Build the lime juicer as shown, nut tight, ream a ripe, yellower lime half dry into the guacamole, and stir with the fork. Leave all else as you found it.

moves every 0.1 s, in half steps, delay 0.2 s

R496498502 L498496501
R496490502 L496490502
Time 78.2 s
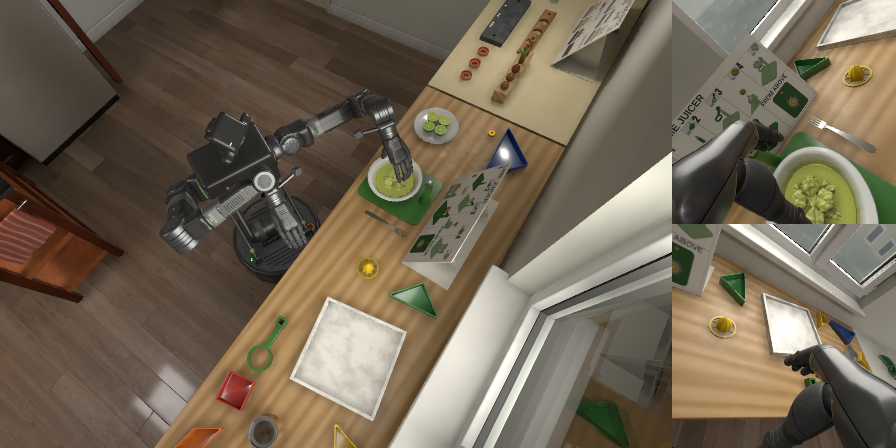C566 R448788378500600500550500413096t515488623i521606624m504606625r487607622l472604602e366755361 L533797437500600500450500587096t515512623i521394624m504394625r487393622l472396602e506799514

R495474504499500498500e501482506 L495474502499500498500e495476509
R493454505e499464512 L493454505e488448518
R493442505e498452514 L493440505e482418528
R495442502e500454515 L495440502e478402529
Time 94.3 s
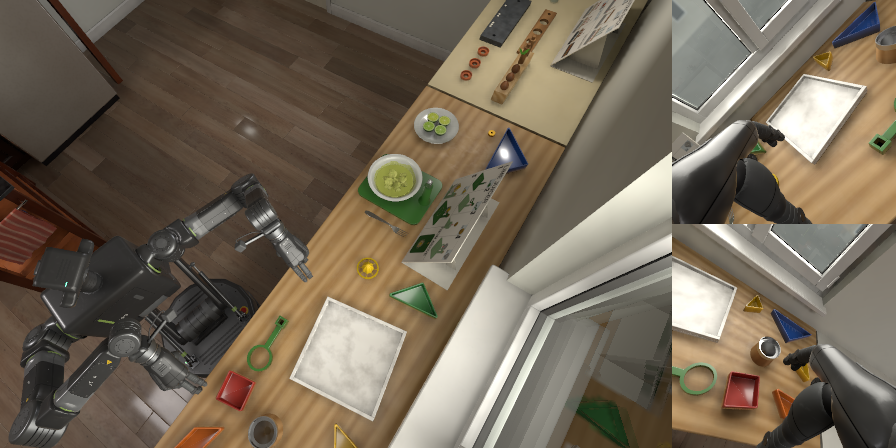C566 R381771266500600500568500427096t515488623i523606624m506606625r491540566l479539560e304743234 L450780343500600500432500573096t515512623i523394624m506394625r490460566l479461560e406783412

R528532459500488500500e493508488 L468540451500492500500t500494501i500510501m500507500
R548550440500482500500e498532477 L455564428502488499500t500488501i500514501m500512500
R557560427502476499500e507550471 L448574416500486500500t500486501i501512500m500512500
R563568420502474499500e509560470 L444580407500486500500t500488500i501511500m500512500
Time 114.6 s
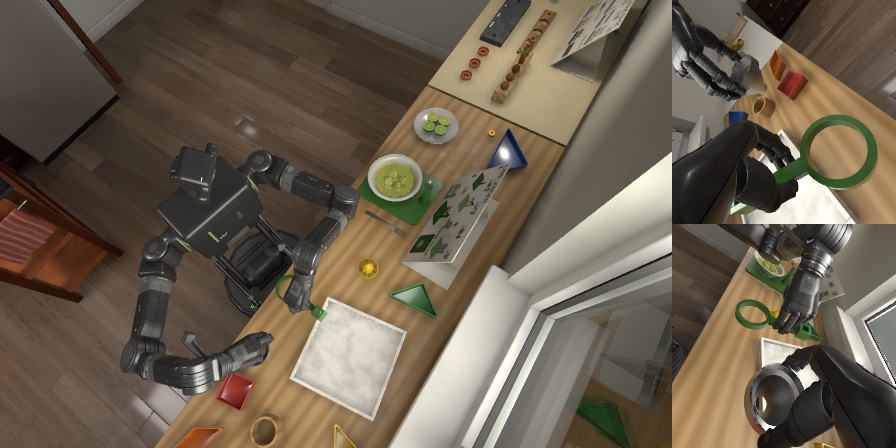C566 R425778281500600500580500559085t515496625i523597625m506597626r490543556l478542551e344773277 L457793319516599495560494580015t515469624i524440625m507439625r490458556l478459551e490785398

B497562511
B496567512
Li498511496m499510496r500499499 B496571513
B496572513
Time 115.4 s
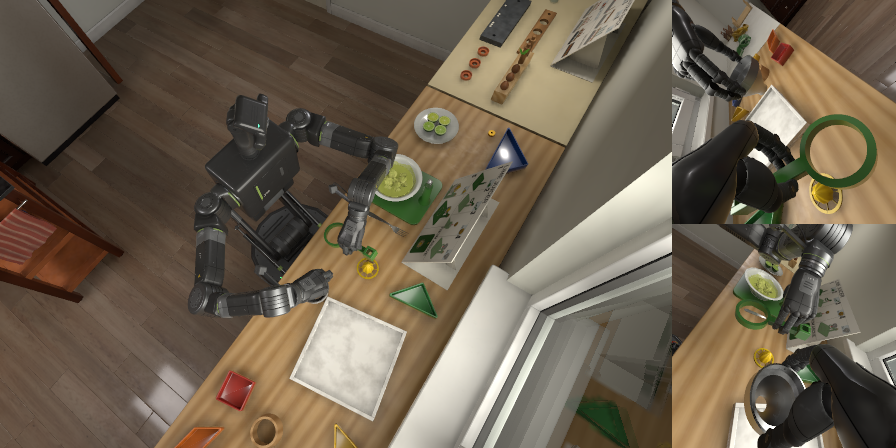C566 R469778327500600500576500565085t515496625i523597625m506597626r490543556l478542551e387773315 L498793367517599496554494584015t515469624i524440625m506439625r490457556l478459551e524785446

B496566512
B497560511
B497556510
B497549509
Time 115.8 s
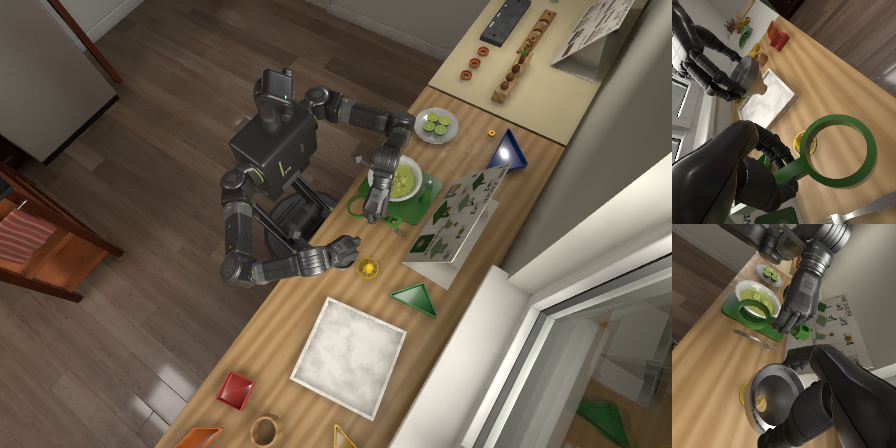C566 R490778352500600500574500567085t515496625i523597625m506597626r490543556l478542551e409773337 L518793393517599496551495586015t515469624i524440625m506439625r490457556l478459551e542785473

B498541508
B499533506
B499525504
B499516503
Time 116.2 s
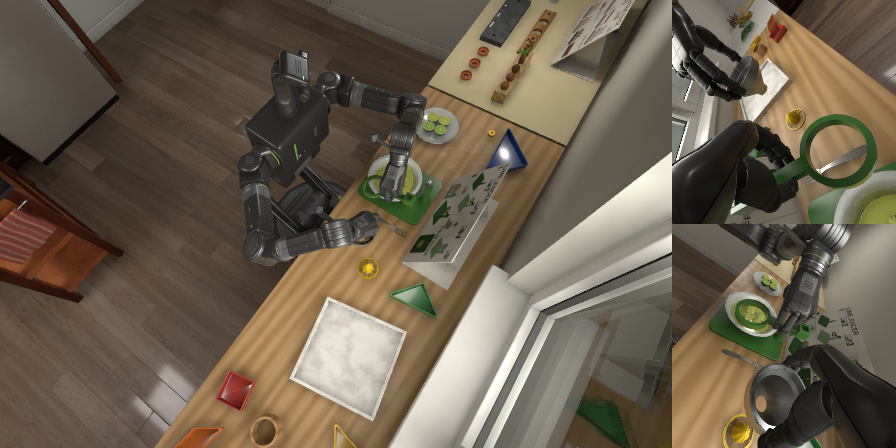C566 R505778370500600500572500569085t515496625i523597625m506597626r490543556l478542551e425773354 L532793411517599496549495587015t515469624i524440625m506439625r490457556l478459551e554785493

hold
hold
hold
hold
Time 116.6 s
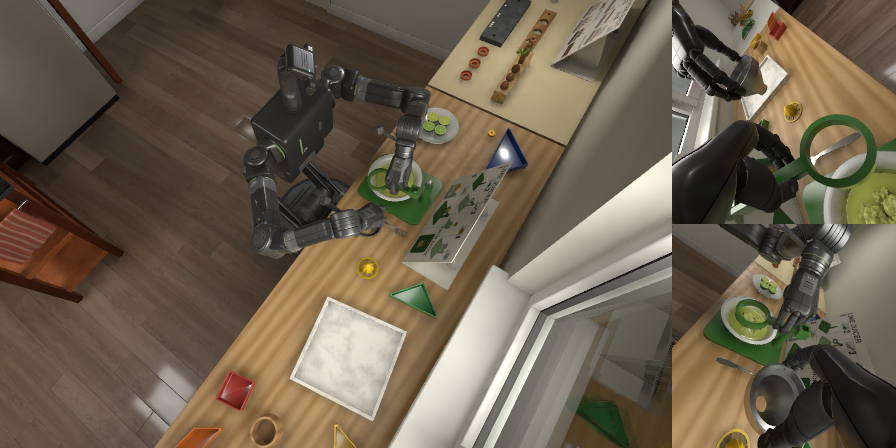C566 R509778375500600500572500570085t515496625i523597625m506597626r490543556l478542551e430773360 L535793416517599497549495587015t515469624i524440625m506439625r490457556l478459551e558785500

hold
hold
hold
hold
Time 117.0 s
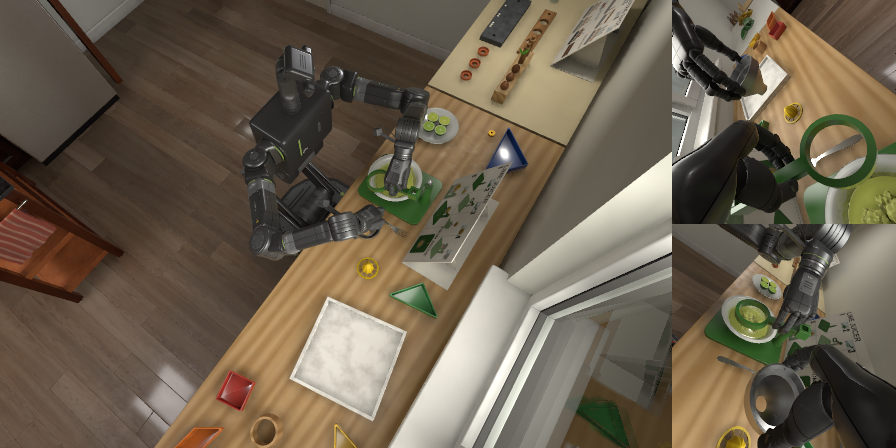C566 R508778374500600500572500570085t515496625i523597625m506597626r490543556l478542551e430773360 L535793415517599497549494587015t515469624i524440625m506439625r490457556l478459551e558785500

hold
hold
hold
L513480514501506506500
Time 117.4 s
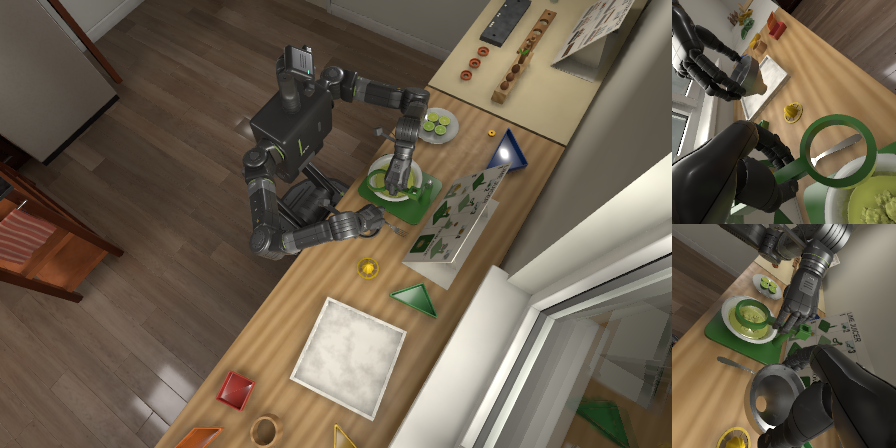C566 R508778374500600500572500570085t515496625i523597625m506597626r490543556l478542551e430773360 L535793415517599497549494587015t515469624i524440625m506439625r490457556l478459551e558785500

L531466526503512512500
L552472538505516517500
L559492544504518520500
L552510538504514518500
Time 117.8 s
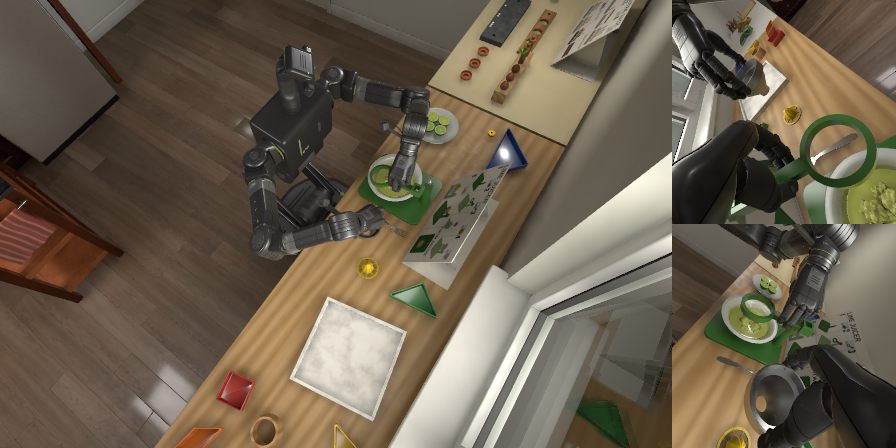C566 R508778374500600500572500570085t515496625i523597625m506597626r490543556l478542551e430773360 L539790418512599498553496584015t515469624i524440625m506439625r490457556l478459551e558784501

L536516528503512512500
L515512515502506505500
L503504507501502502500
hold
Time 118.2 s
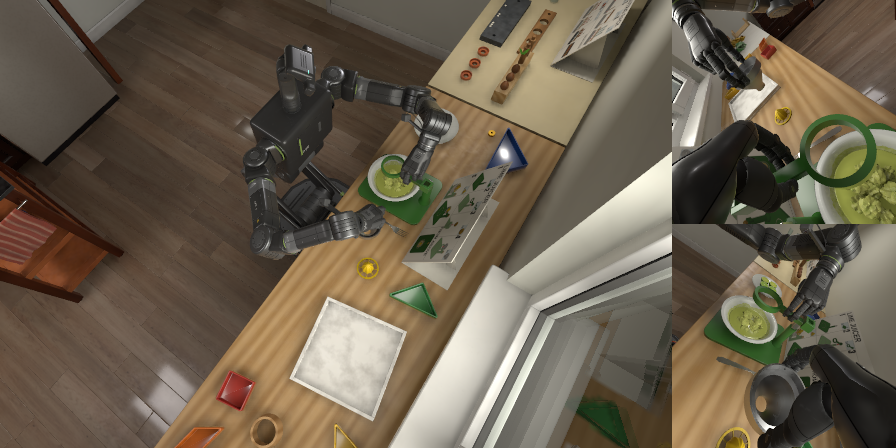C566 R508778374500600500572500570085t515496625i523597625m506597626r490543556l478542551e430773360 L548792425501600500562500579015t515469624i524440625m506439625r490457556l478459551e559787505

hold
hold
L509500520500494500500
L517504538501490502500
L522508549501488502500
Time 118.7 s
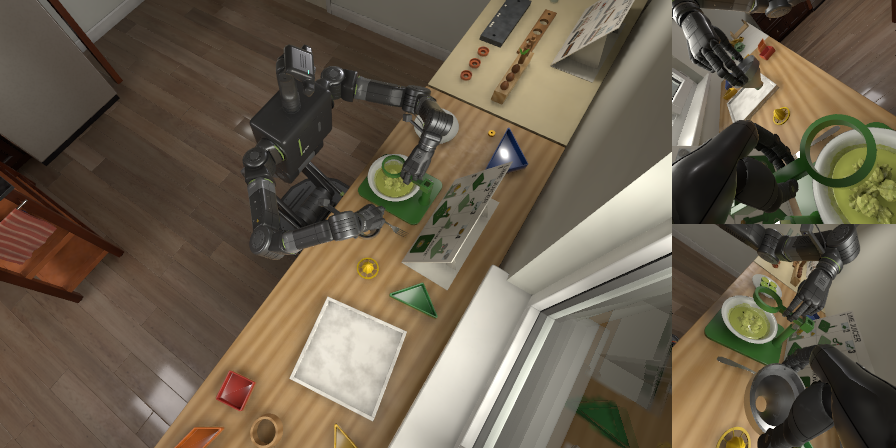C566 R508778374500600500572500570085t515496625i523597625m506597626r490543556l478542551e430773360 L548793425500600500562500579015t515469624i524440625m506439625r490457556l478459551e559787505

L517512545499490503500
L510518528
L503522512500498500500
L499514503
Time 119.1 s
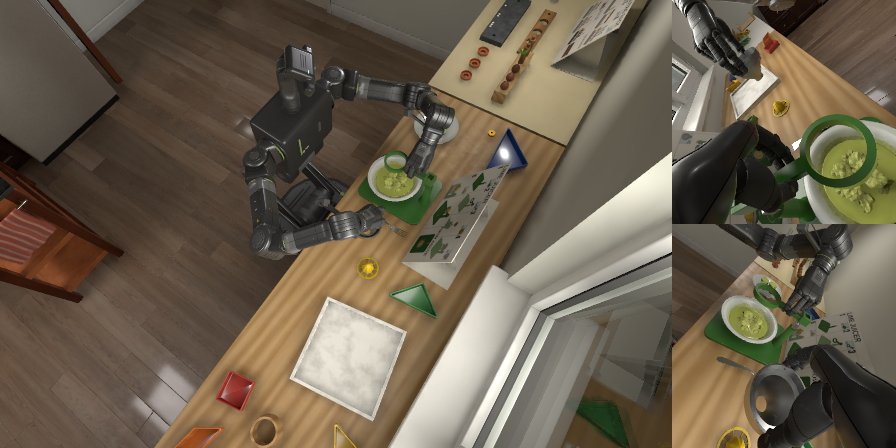C566 R508778374500600500572500570085t515496625i523597625m506597626r490543556l478542551e430773360 L551795433499600500556501583015t515469624i524440625m506439625r490457556l478459551e561790514

L498504501
hold
hold
L499498503500498500500
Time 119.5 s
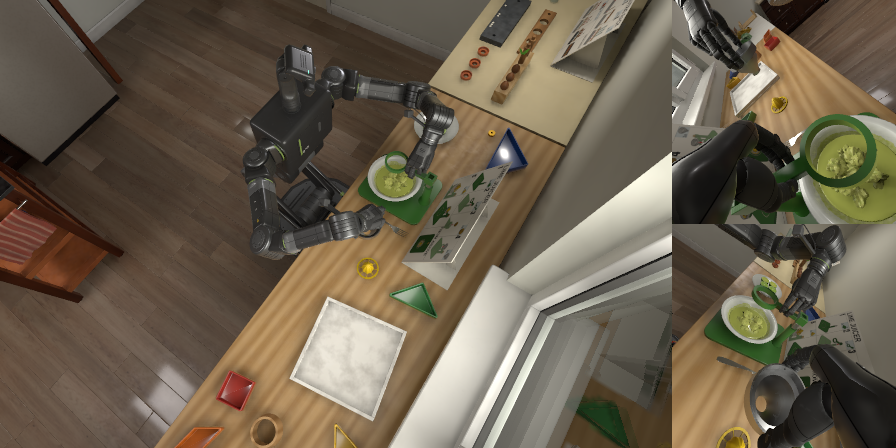C566 R508778374500600500572500570085t515496625i523597625m506597626r490543556l478542551e430773360 L552798434499600500555501583015t515469624i524440625m506439625r490457556l478459551e561793516

Rt501518502i499488502 L499502503
L499506503
L499506503
L499506503499500498500
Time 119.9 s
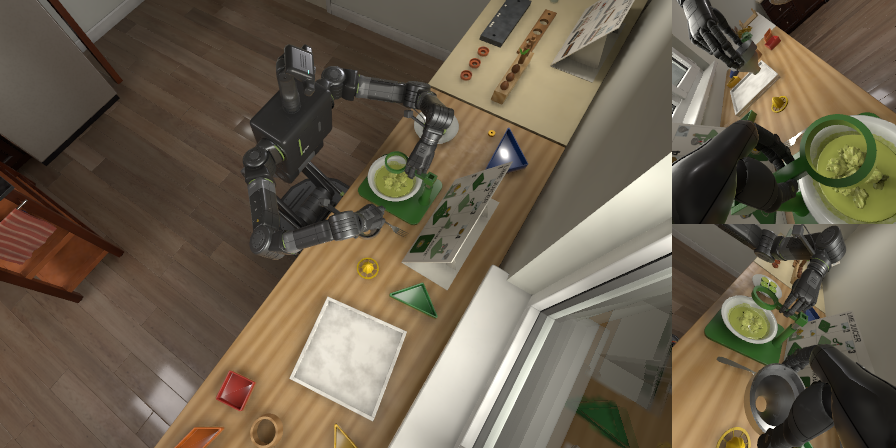C566 R508778374500600500572500570085t515496625i523597626m506597626r490543556l478542551e430773360 L552798434499600500554501584015t515469624i524440625m506439625r490457556l478459551e561793516

L498506501t501479492i498512495m500509496
L498504501
hold
hold
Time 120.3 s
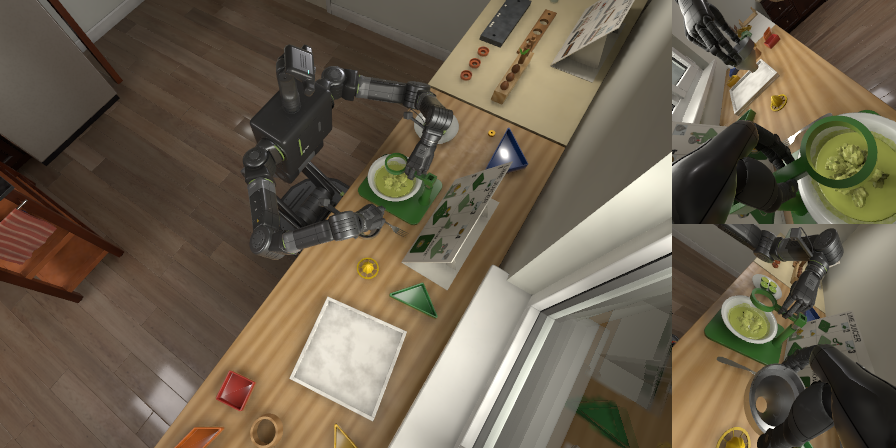C566 R508778374500600500572500570085t515496625i523596626m506597626r490543556l478542551e430773360 L552800434500600500554500584015t515469624i524440625m506439625r490457556l478459551e561794517

L497496503
hold
L497502503
L497510503
L497516503
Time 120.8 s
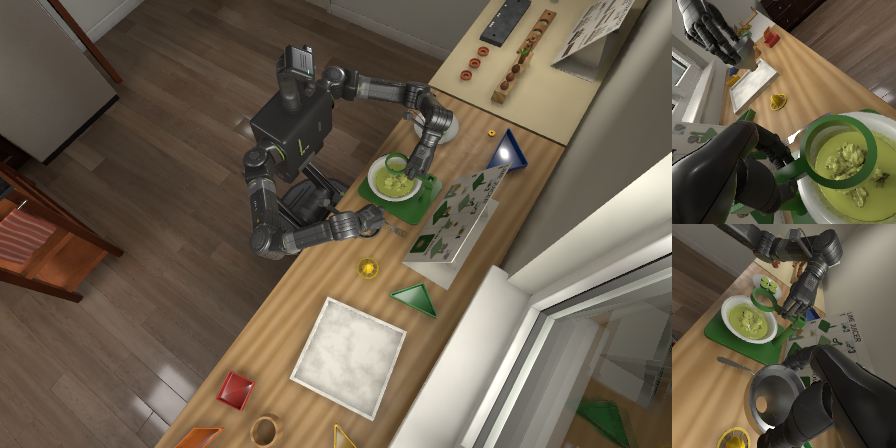C566 R508778374500600500572500570085t515496625i523596626m506597626r490543556l478542551e430773360 L552801434500600500554500584015t514469624i524440625m507439625r490457556l478459551e561794517

L497518503
L499516503t501489497i499506498m500505498
Lt500501500i500501500m500501500
Lt500501500i500499500m500499500
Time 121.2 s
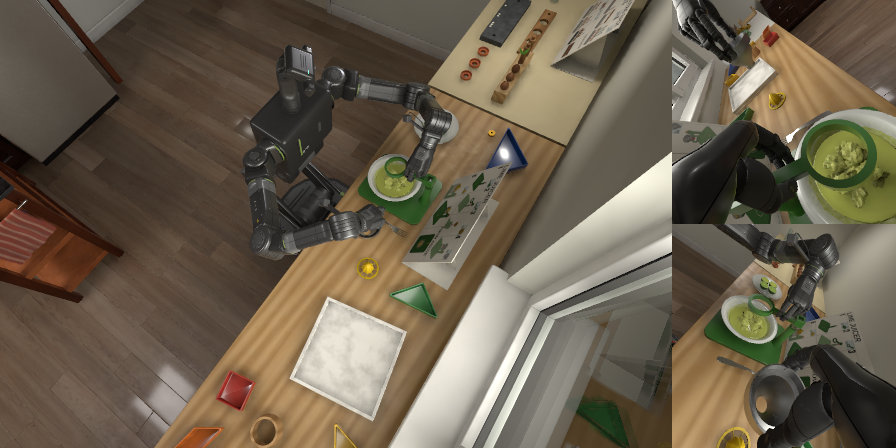C566 R508778374500600500572500570085t515496625i523596626m506597626r490543556l478542551e430773360 L552804434500600499554501584014t514469624i524440625m507439625r490457556l478459551e561796517

Lt500502500i500499500m500498500
Lt500502500i500498500m500498500
Lt500502500i500498500m500497500
Lt501504500i500493500m500494500r500500503l500500502
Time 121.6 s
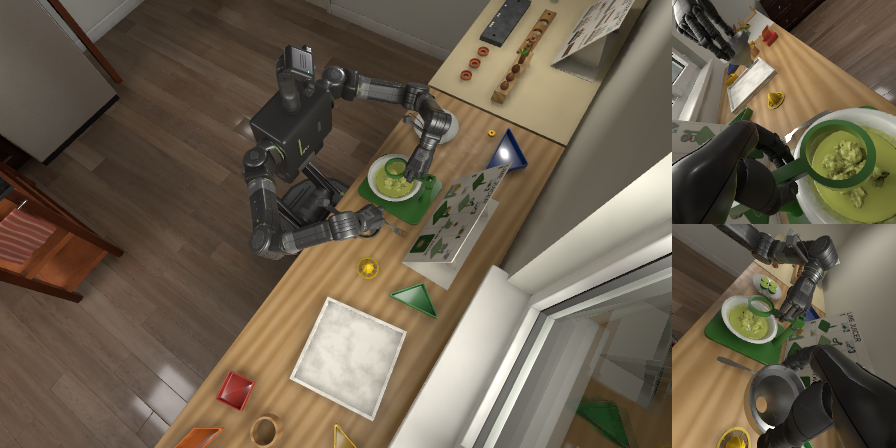C566 R508778374500600500572500570085t515496625i523596626m506597626r490543556l478542551e430773360 L552805434500600500554500584019t514472624i524438625m507437625r490457556l478459551e561797518

Lr500501503l500501503
Lr500502507l501502506
Lm499499500r500501504l500501503
Lr500500504
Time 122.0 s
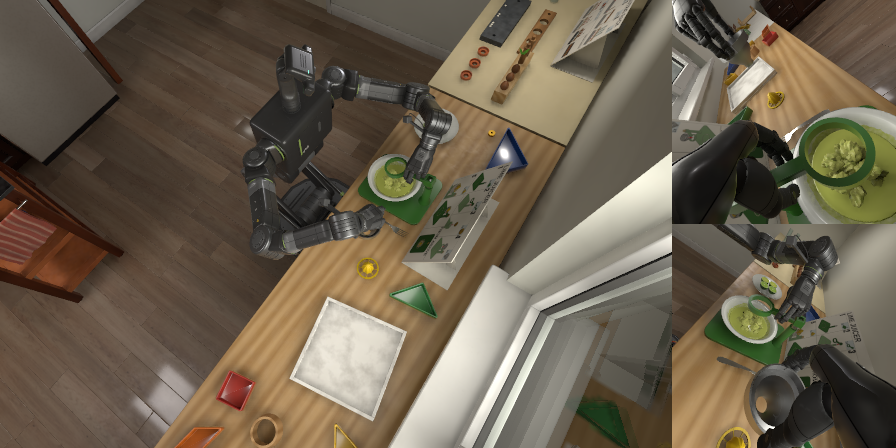C566 R508778374500600500572500570085t515496625i523596626m506597626r490543556l478542551e430773360 L552805434500600500554500584029t515475624i524432625m507431625r490458559l478459553e561797518

Lr500500502l500500502
Lr500500502
Lr500500502
Ll501500502
Lr500501501
Rt502519502 L499494503r500501501
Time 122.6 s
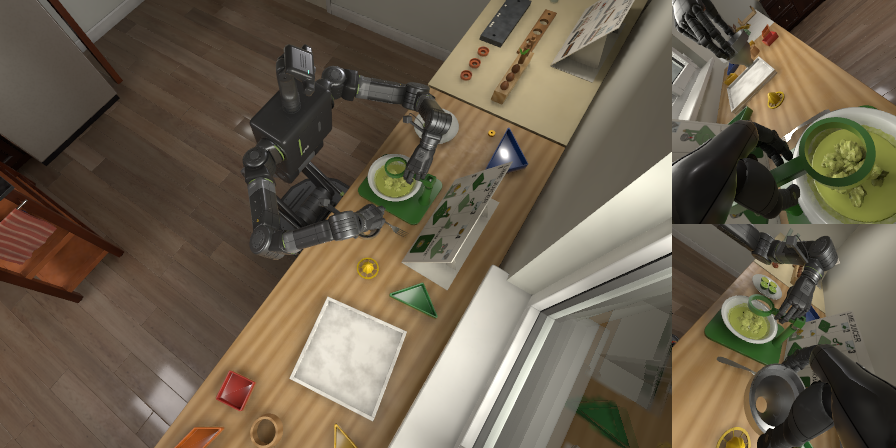C566 R508778374500600500572500570085t515496625i523596626m506597626r490543556l478542551e430773360 L552805434500600500554500584030t515476624i524431625m506431625r490459565l479460559e561797518

L499472503500502500500
L500448500500504500500t500498501i500503500m500503500e502464486
L508436494500506500500t500496501i500505500m500505500
L520442487500506500500t500496500i500505500m500505500
L541464473i500501500m500501500
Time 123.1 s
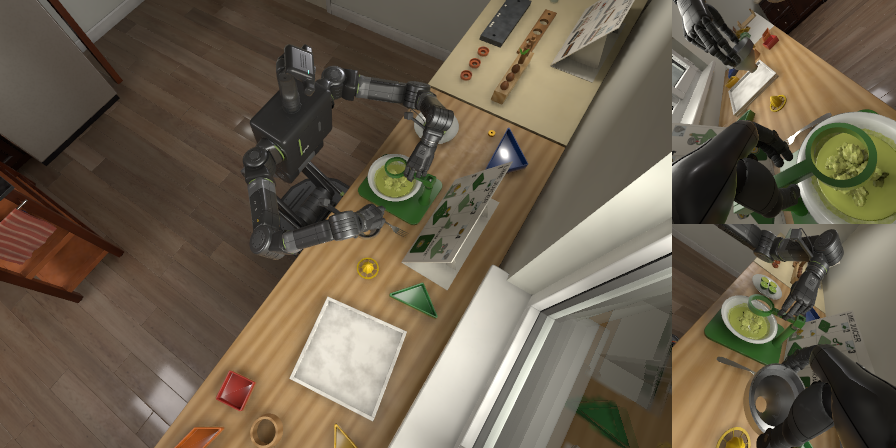C566 R508778374500600500572500570085t516496625i523597626m506597626r490543556l478542551e430773360 L552799434500600500556500583028t515475624i524432625m506433625r490460566l479460559e561794516

L557486462t501491498i499504499m500504499r500500499l500500499
L560500463t500499500i500501500m500501500r500499500l500501500
L550498469t501494498i500504499m500504498r500500499l500500499
L528498483t500502501i500499501m500499501r500500501l500500501
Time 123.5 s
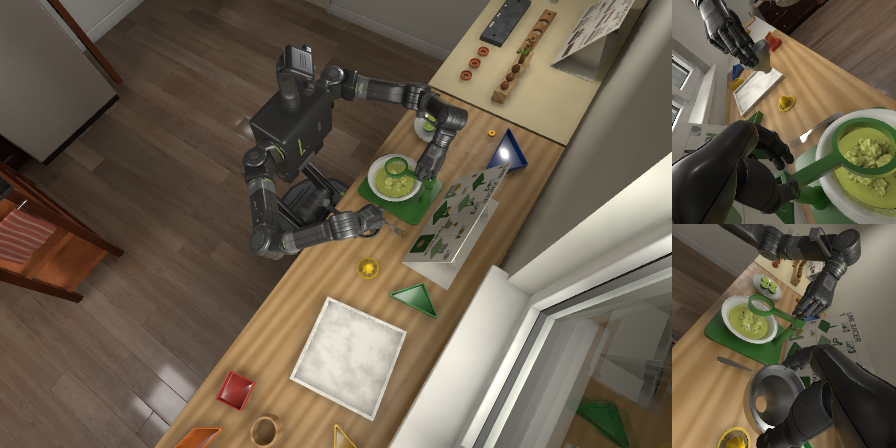C566 R508778374500600500572500570085t516496625i523597626m506597626r490543556l478542551e430773360 L561793427499600500558500582016t515468624i523437625m506437625r490460566l479460559e560786509

L509498496m500499501
L499508503
Rt500519501 L499518503
L499522503m500499500
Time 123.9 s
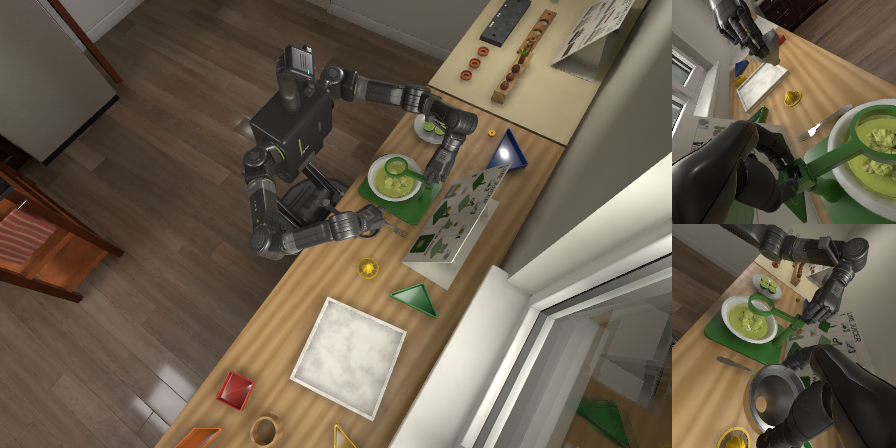C566 R508778374500600500572500570085t516496625i523597626m506597626r490543556l478542551e430773360 L566793424499600500558500582017t515469624i523437626m506437625r490460566l478461560e559783503

L502526504m501497501
L502522504m501496502
L500522504
L497518503i500501499
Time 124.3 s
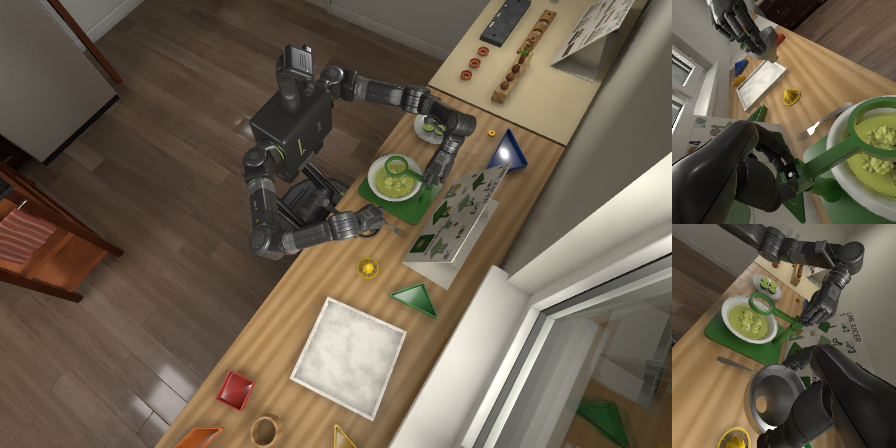C566 R508778374500600500572500570085t516496625i523597626m506597626r490543556l478542551e430773360 L566796424500600500558501582017t515469624i523436626m506439624r490460566l478461560e559785504

L497514503m500497502
L499508503
Lm500496502
Li501501500
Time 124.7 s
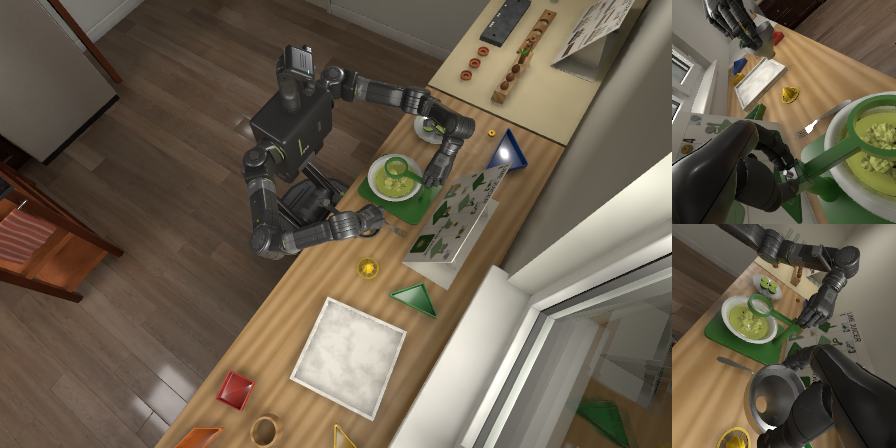C566 R508778374500600500572500570085t516496625i523597626m506597626r490543556l478542551e430773360 L566799424500600499558501582017t515470625i523436625m506438625r490460566l478461560e559788505

hold
hold
L500478504m501495502
L500448504502498499500t500503499i499499499m501492502
L499422503500486500500t500508500i499493500m500489501
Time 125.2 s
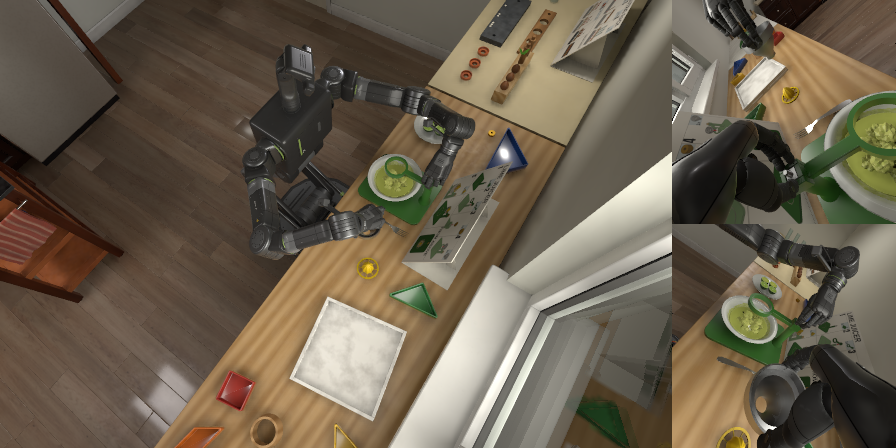C566 R508778374500600500572500570085t516496625i523597626m506597626r490543556l478542551e430773360 L566799424500600499558501582017t515470625i524436625m506438625r490460566l478461560e559788505

L501418506500472500500t500511500i500489500m499492499
L515430524500456500500t500508500e507462532
Rt499519502 L536450543500444500500i500496500m500499499
L559474564500436500500
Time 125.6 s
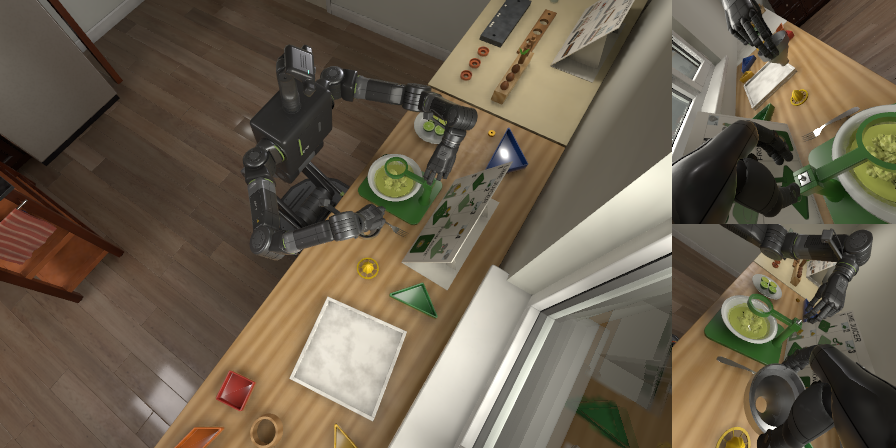C566 R508778374500600500572500570085t516496625i523597626m506597626r490543556l478542551e430773360 L567787424500600500550500587033t515477624i524430625m506426626r490460566l478461560e559781504

L571490576500434500500
L576498583500432500500
L575500581500434500500
L575500581500434500500
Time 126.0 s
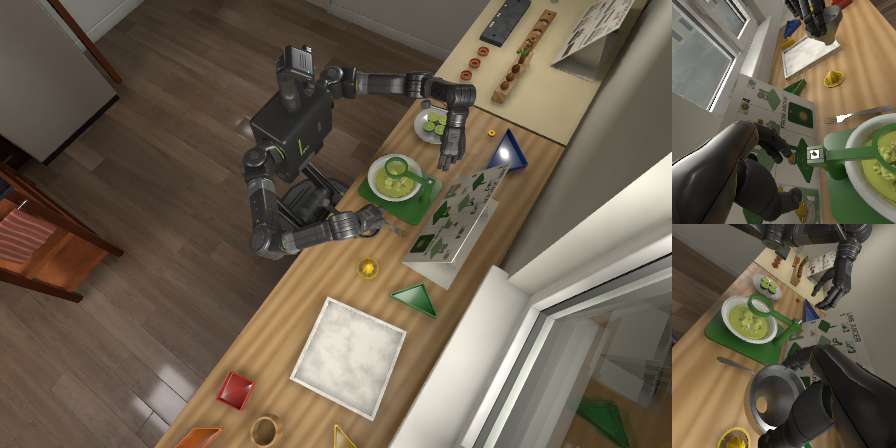C566 R508778374500600500572500570085t514496625i523596626m506597626r490543556l478542551e430773360 L577781435500600500510500600040t515480624i524426625m506425625r490460566l478461560e562778517

L575500581500434500500
L575498581499432498500e498492560
Rt502519502i498489501 L574498579501434497500
L575496581502434499500
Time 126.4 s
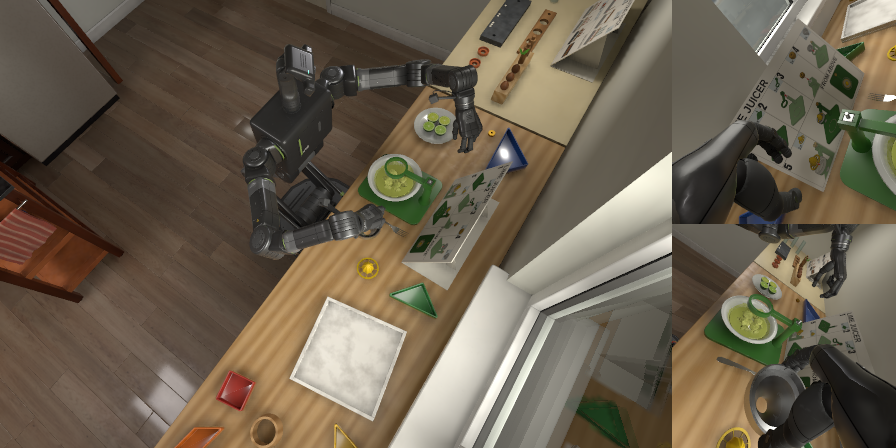C566 R508778374500600500572500570085t514496625i523596626m506597626r490543556l478542551e430773360 L593781451499600500464500593040t515481624i524426625m506425625r490460566l478461560e563779531

L574498579500434500500
L571504578500432500500
L568514575502434499500
L562530567502434499500
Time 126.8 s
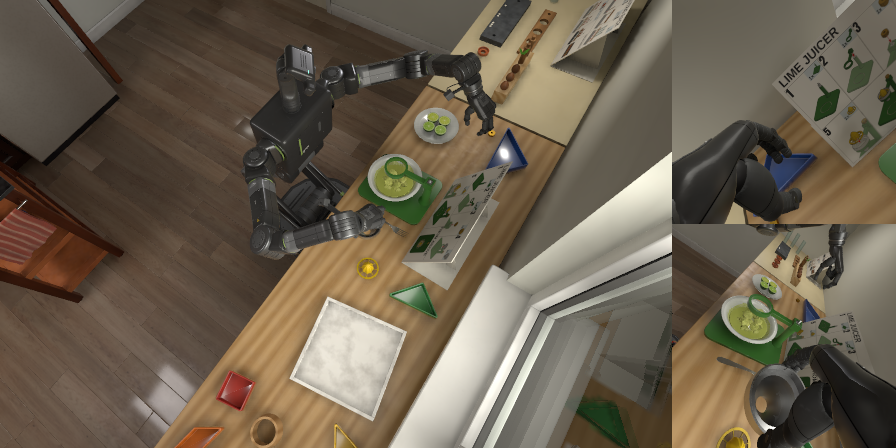C566 R508778374500600500572500570085t515496625i523596626m506597626r490543556l478542551e430773360 L608781467499600500426500567040t515481624i524426625m506425625r490460566l478461560e562778541

L557550560502434499500
L549570553502434499500e499520512
L543580549500434500500
L542586547500432500500
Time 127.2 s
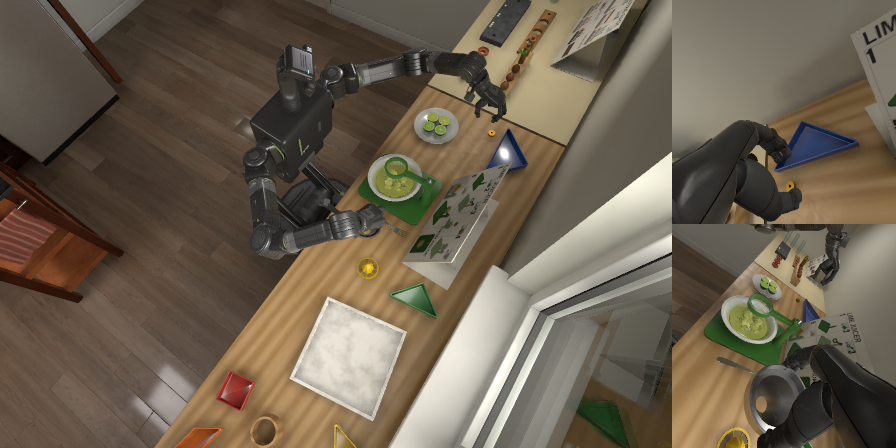C566 R508778374500600500572500570085t515496625i523596626m506597626r490543556l478542551e430773360 L622787481499600500403499526040t515481624i524426625m506425625r490460566l478461560e561779544

L542588547500434500500
L542586547502434499500
L542586547502434499500
L537576540502440499500
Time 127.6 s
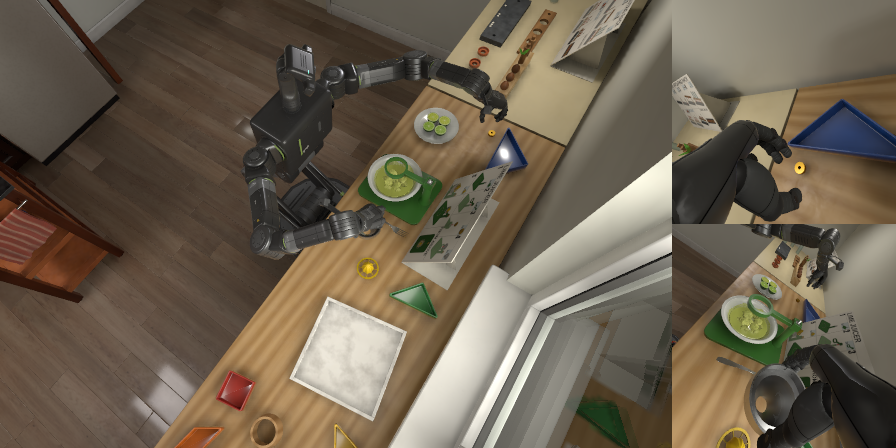C566 R508778374500600500572500570085t515496625i523596626m506597626r490543556l478542551e430773360 L631804490499600499402499480040t515481624i524426625m506425625r490460566l478461560e561784544

L531566535502450499500
L522548525501462497500
L514530518499474498500
L507514510500486500500
